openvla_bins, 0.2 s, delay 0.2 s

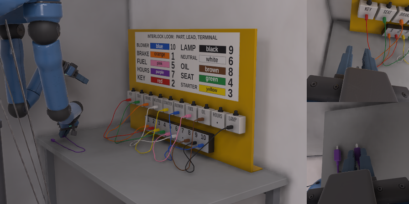R -483 172 2189, -43 63 65, 77 -13 63, 13. L -371 -115 2221, 73 48 49, 48 15 -86, 24. Base. Camera 596, -2 -98 -18

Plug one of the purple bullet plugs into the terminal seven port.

147 96 110 129 146 132 0 128 128 128 128 128 128 64 128 128 128
